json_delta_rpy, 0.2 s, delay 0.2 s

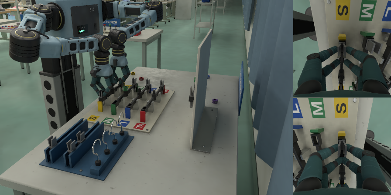R 323 -163 82, -1 -1 -100, -98 -17 1, 6, tips 19 -11 129, 19 11 130, -19 4 128, -19 -5 127. L 294 6 76, 0 0 -100, 98 19 0, 15, tips 18 15 129, 19 -16 130, -19 -12 129, -19 12 129. Base. Camera 1000 -1007 523, -44 80 -40, 88 48 0

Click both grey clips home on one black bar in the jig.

{"right": {"position": {"x": -0.3, "y": 0.0, "z": -8.3}, "grip": 0.03, "thumb": {"thumb_x": 0.0, "thumb_y": -25.6, "thumb_z": 15.1}, "index": {"index_x": 0.0, "index_y": 38.1, "index_z": 28.6}, "middle": {"middle_x": 0.0, "middle_y": 31.0, "middle_z": 25.5}, "ring": {"ring_x": 0.0, "ring_y": -32.1, "ring_z": 25.5}}, "left": {"grip": 0.13}}
